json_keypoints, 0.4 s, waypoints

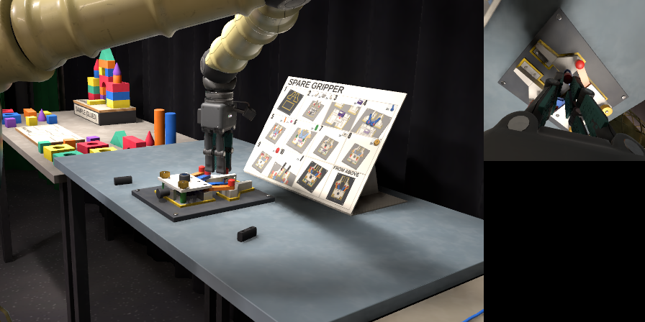R 637 -165 86, -1 0 -100, -92 -40 1, 15. Base. Camera -122 -1125 408, 63 73 -25, 76 -65 2
{"arm": {"points": [637.2, -164.3, 206.2, 652.5, -157.8, 86.1, 620.5, -171.9, 86.4]}, "base": [0.0, 0.0, 0.000]}

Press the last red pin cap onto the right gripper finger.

{"arm": {"points": [635.0, -165.0, 198.2, 644.4, -162.0, 78.2, 626.1, -170.0, 78.2]}, "base": [0.1, 0.0, 0.000]}
